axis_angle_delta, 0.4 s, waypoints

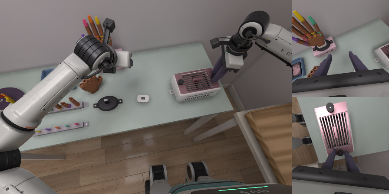R 547 -147 98, 0 0 -100, 97 -23 0, 36. L 591 268 181, 55 -11 -83, -19 -98 0, 70. Camera 214 187 642, 42 -2 -91, -7 -100 -2

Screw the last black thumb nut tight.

right position: 0.0 0.0 0.0; rotation: 0.00 0.01 1.00 54.9
left position: 0.0 0.0 0.0
